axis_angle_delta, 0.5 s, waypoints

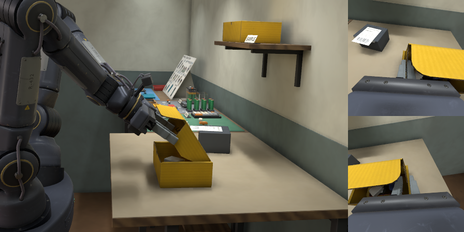R 446 -76 136, 82 -4 -57, -6 -100 -2, 18. L 466 123 123, 83 0 -56, 1 -100 2, 2. Base. Camera 287 -1143 404, 15 97 -19, 99 -14 3

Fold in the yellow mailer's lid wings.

right position: -2.2 0.6 5.0; rotation: -0.36 0.56 0.74 16.9; gripper: 5.8
left position: 0.0 0.0 0.0; rotation: -0.86 0.51 -0.05 0.3; gripper: 0.2
base: 0.0 0.0 0.0
